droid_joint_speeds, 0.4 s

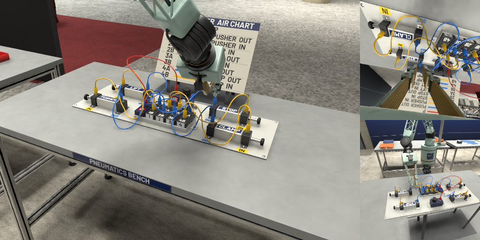R joints 32 52 86 86 25 -113, 1031 -449 162, 72 5 -69, -8 100 -1, 21. Torso joints 167. Camera 128 -725 567, 80 34 -49, 41 -91 3

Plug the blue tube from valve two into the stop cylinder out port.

[0.09, -0.29, 0.29, -0.05, 0.06, -0.02, 0.88, 0.000]
